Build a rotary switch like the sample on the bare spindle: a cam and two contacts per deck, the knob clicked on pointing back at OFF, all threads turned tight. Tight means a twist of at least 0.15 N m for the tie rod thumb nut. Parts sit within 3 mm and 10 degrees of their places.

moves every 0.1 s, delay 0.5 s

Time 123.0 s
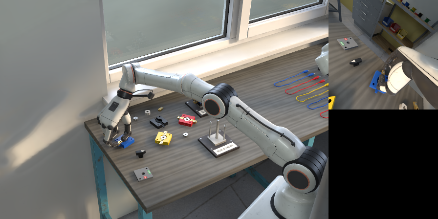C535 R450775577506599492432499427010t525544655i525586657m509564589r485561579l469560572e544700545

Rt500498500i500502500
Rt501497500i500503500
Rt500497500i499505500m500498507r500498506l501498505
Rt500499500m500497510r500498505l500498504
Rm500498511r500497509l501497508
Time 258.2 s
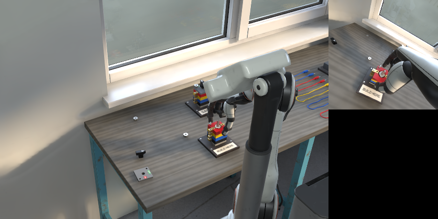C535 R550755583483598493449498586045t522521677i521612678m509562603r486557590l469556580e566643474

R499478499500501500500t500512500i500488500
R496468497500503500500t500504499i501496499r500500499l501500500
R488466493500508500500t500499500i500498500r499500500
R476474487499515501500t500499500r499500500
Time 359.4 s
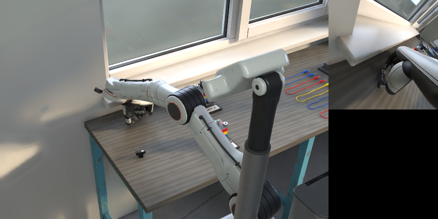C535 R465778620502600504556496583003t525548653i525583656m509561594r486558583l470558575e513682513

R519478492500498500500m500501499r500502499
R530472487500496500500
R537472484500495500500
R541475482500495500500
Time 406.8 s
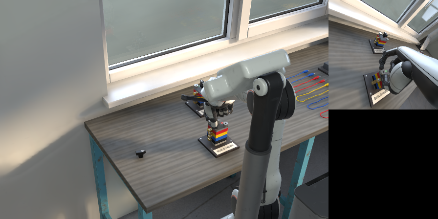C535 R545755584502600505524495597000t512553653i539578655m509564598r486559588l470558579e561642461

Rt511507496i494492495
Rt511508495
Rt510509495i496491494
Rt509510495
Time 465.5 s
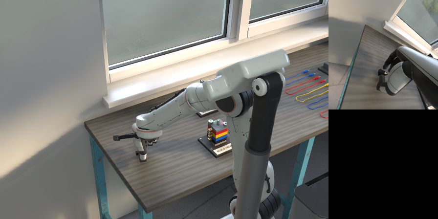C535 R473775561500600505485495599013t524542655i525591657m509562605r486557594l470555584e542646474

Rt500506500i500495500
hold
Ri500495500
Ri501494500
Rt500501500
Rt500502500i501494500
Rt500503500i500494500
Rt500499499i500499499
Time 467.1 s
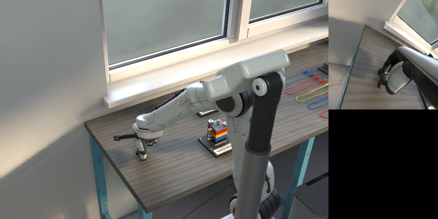C535 R473775561499600505485495599001t525549654i526581656m509562603r486557592l470556583e542646474

Rm500500496r499501496l500501497
Rm500500496r499501496l500501497
hold
R501497500m500501497r500502498l500501498
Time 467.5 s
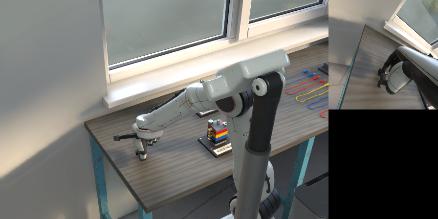C535 R473775561499600505485495599000t525550654i526580656m509562597r486557587l470557578e542646474

R503493500500498500500
R509485502500494500500
R518477504500488500500m500501500r499502499
R522475506500486500500
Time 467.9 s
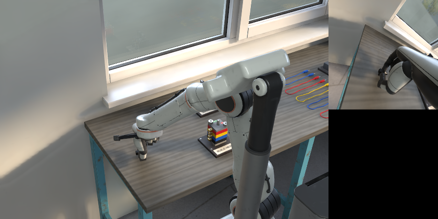C535 R473775561499600505485495599000t525550654i526580656m509562592r486558582l470559574e542646474

R518483505500488500500
R513490504499491500500
R511493503499493500500
R511493502500493500500
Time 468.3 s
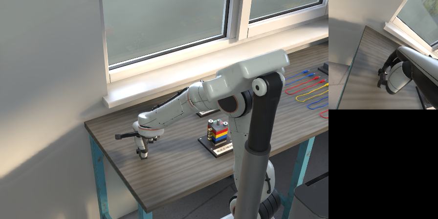C535 R475772562500600505481495598000t525550654i526580656m509563589r486560580l469560572e545645472

R512493502500493500500
R512492503500493500500
R511492504500492500500
R511493503500492500500
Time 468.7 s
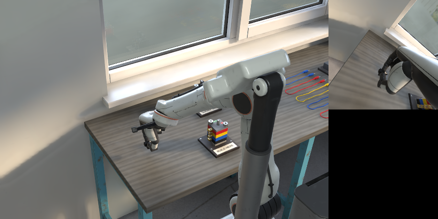C535 R482764564499600505464495593001t525550654i526580656m509564589r485561579l469560572e554643467

R511494503500493500500
R511496503499493500500
R511496503499493500500
R511495503500492501500
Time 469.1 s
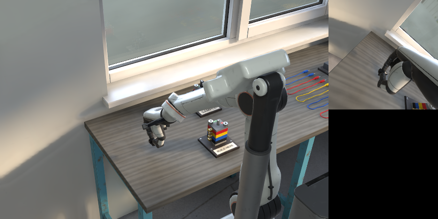C535 R487761565498600505454495589001t525550654i526580656m509564589r485561579l469560572e557642465

R511495503500492501500
R511495503500493500500
R510495503500493500500
R514494504500490500500
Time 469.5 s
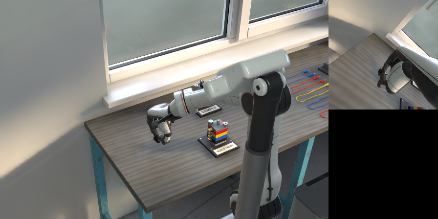C535 R492759567498600504445495583001t525550654i526580656m509564589r485561579l469560572e558642463

R521492506500486500500
R525490507500483500500
R528489508500480500500
R535487510499475500500
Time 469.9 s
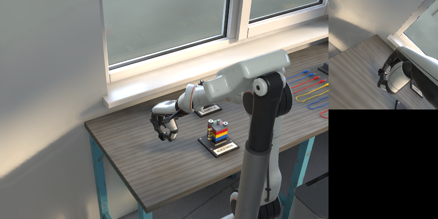C535 R496757568497600504436495576001t525550654i526580656m509564589r485561579l469560572e559642463

R540485512499472500500
R544484513499470499500
R545484513498469499500
R545484513497469499500
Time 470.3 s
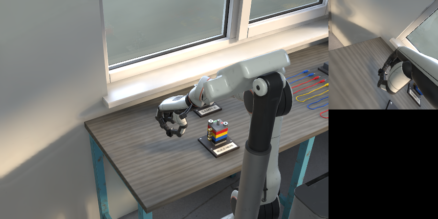C535 R504754570496600505422494562001t525550654i526580656m509564589r485561579l469560572e560642464

R544487513497470498500
R542492512498471498500
R538498511498473498500
R533503509498477498500
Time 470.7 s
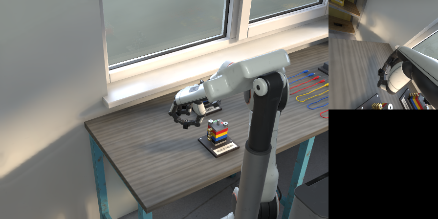C535 R520747575495600505404494526001t525550654i526580656m509564589r485561580l469560572e561643475

R524507507497484498500
R514508503498490498500
R506507501
R502504499499499498500
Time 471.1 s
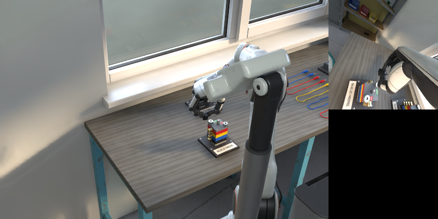C535 R538741580494600503402494481001t525550654i526580656m509564589r485561580l469560572e565649492

R501502499499500498500
hold
hold
hold
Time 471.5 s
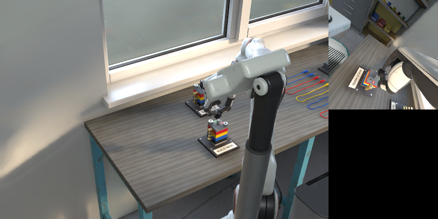C535 R549743583494600500410494457001t525550654i526580656m509564589r485561580l469560572e568655503

hold
hold
R499499498
hold
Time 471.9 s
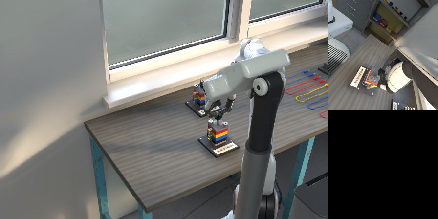C535 R549745583496600499410496456001t525550654i526580656m509564589r485561580l469560572e568656505

hold
hold
hold
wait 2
R501500499500499501500
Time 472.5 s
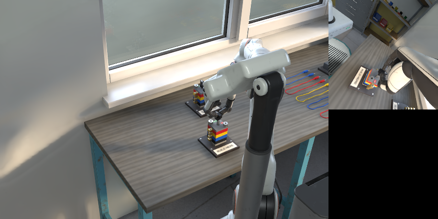C535 R549745583496600499410496456001t525550654i526580656m509564589r485561580l469560572e568656504

R502502499500498502500
R502504499499498502500
R501504499
R500503499
R500504499
R500505499
R500506499
R500498499
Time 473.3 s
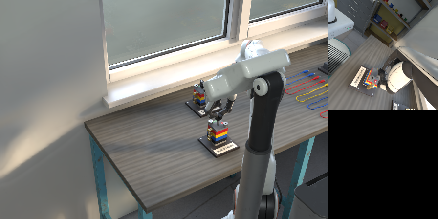C535 R549746583494600498411494454001t525550654i526580656m509564589r485561580l469560572e568656506

hold
hold
hold
hold
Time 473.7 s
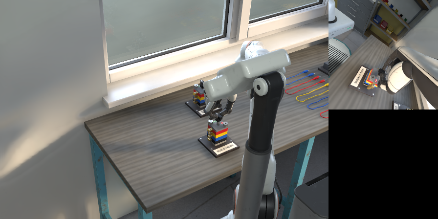C535 R549747583494600498411493454001t525550654i526580656m509564589r485561579l469560572e568657506

hold
hold
hold
R500500499501499500500
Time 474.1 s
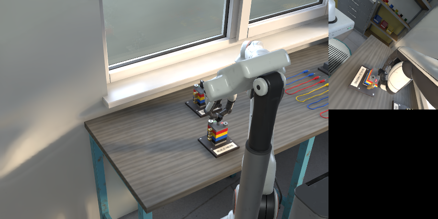C535 R549747583494600498411493454001t525550654i526580656m509564589r485561580l469560572e568657506

R500501499
R499503499
R500504499
R500504499
R500502499
R500501499
hold
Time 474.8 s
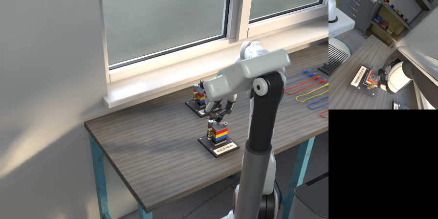C535 R549747583494600499412494453001t525550654i526580656m509564589r485561579l469560572e568657506

hold
hold
Rt500510496i502490495m500500501l500499501
R499500499t501514494i503486492
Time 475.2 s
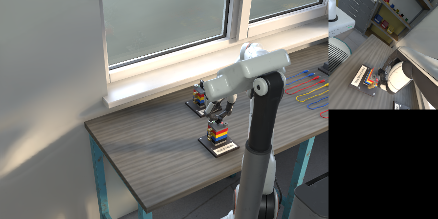C535 R549749583494600499412494453001t525550654i526580656m509564589r485561580l469560572e568657506

R499501499t501515494
R500502499i503485492m500500499l501500500
R500503499
R500505499
R499506499
R499507499
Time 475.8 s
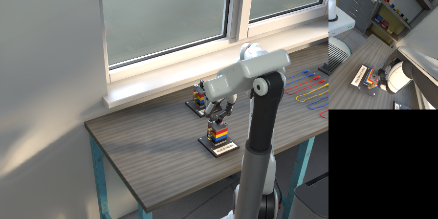C535 R549749583494600499412494453001t524550654i526580656m509564590r485561580l468559573e568657506

R500508499
R500509499
R500510499
R500500500
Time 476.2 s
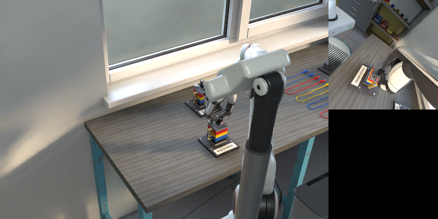C535 R549750583494600499412494453000t524550654i528580656m509564589r485561580l469559573e568657507

R500499499
hold
hold
hold
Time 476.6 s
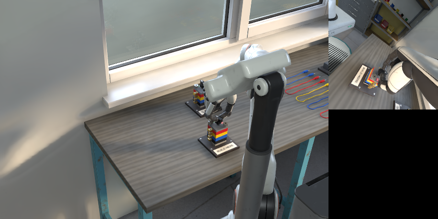C535 R549750583493600499412494453000t524550653i528580656m509564589r485561580l469559573e568657507

hold
hold
R499500499
R499499499
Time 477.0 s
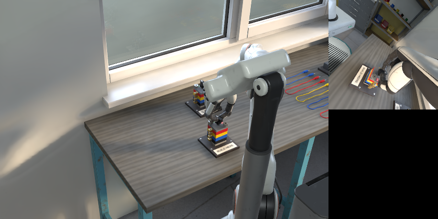C535 R549750583494600499412494453000t524550654i528579656m509564589r485561580l469559573e568657507

R499498499
R499497499t502515493
R499496499
R499495499
hold
R500499499
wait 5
R499499499t501509496i500492495
Rt500501500i500499500
Rt500499500i500501500
Rt500499500i501502500
Rt500498500i500502500
Rt500498500i500503500
Rt500492502i499509500m500499505r500499502l500499502
Rt500490500i498510500m500498510r500497508l500499505
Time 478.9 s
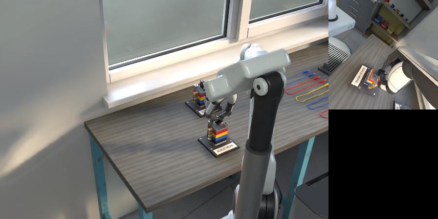C535 R549749583493600499412494453001t524549654i527579657m509564589r485561580l469559573e568657507

Rt500494499m500497511r500498505l501498504
Rt500500499i498503500m499500509r500498509l502498507
Rm499500506r500499507
Rt500502500m500501504r500499506l500501504
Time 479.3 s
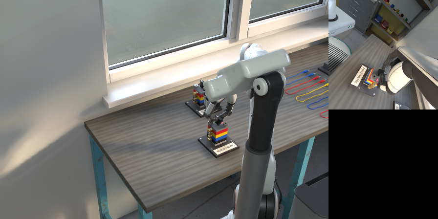C535 R549749583494600499412494453005t524547655i527582657m509564589r485561580l469559573e568657507

Rl500500503
Rr500499502
Rm500500501
Rl501499501
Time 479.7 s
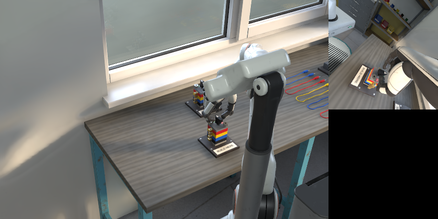C535 R549749583494600499412494453017t524539655i525592657m509561601r485558587l469557578e568657507

hold
R500497499t499495500i499505499
R500492499t498490502i498510501
R500482499t499491502
R500472499
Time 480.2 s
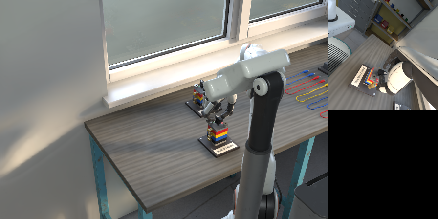C535 R549749583494600499412494453015t524541655i525592657m509562605r486557594l469556584e568657507

R500463499
R500460499
R500464499
R500474499
R500484499
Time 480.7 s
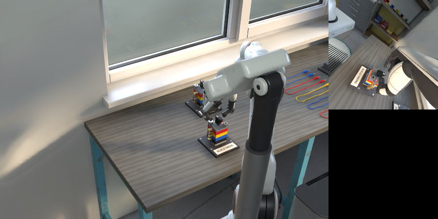C535 R549746583494600499412494453028t523532656i523601658m509562605r486557594l470555585e568656506

R500494499
hold
hold
R500499499
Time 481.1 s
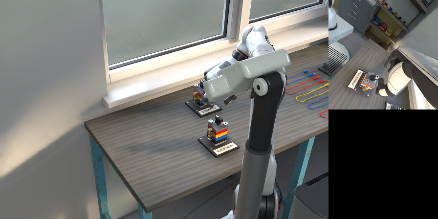C535 R549730583493600499412494453030t523531657i523602658m509562605r486557594l470555585e568654502

hold
hold
hold
hold
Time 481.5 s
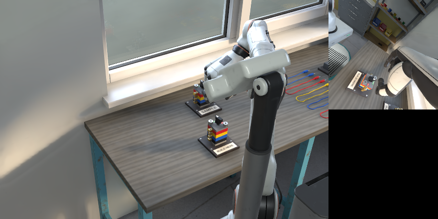C535 R549726583494600499412494453030t523531657i523602658m509562605r486557594l470555585e568654502

hold
hold
hold
hold
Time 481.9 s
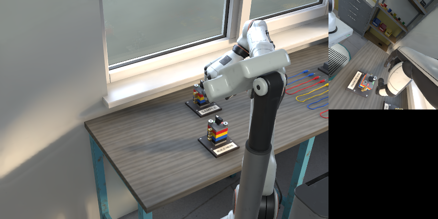C535 R549726583494600499412494453030t523531657i523602658m509562605r486557594l470555585e568654502

hold
hold
hold
hold
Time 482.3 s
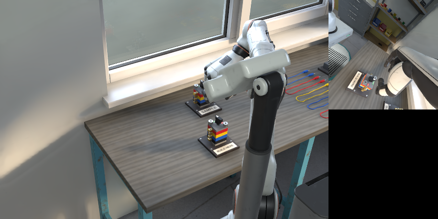C535 R549726583494600499412494453030t523531657i523602658m509562605r486557594l470555585e568654502

done
